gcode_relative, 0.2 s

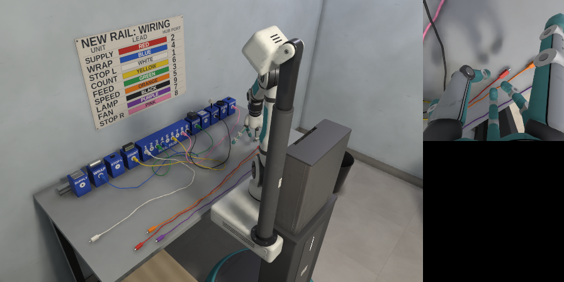R 358 -311 67, 5 -13 -99, -100 3 -5, 30, tips 0 -23 147, 112 -36 130, 14 18 147, -13 19 147, -113 -37 129. Base. Camera -408 812 969, 57 -60 -57, -72 -69 1

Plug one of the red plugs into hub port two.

G91 G1 X-13.6 Y0.9 Z-11.2 A-1.1 B0.3 C-2.3 S30.0
